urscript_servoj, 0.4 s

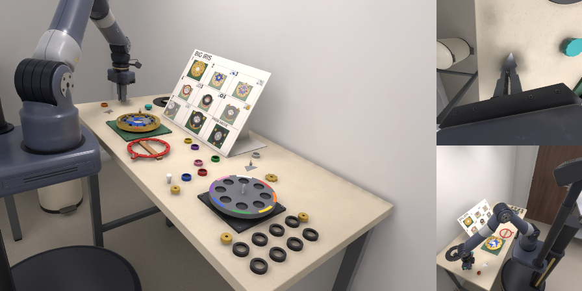R joints -46 51 75 0 54 20, 417 374 28, 0 -1 -100, 44 -90 1, 8. Torso joints 488. Base. Camera -102 -898 468, 59 68 -43, 78 -61 9
servoj([-0.8095, 0.8899, 1.3157, -0.0036, 0.9426, 0.3555])
rq_move(236)
set_torso([0.488])
set_base([0.000, 0.000, 0.0000])

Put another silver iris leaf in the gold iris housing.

servoj([-0.7853, 0.7388, 1.4028, -0.0041, 1.0078, 0.3833])
rq_move(254)
set_base([0.000, 0.000, 0.0001])
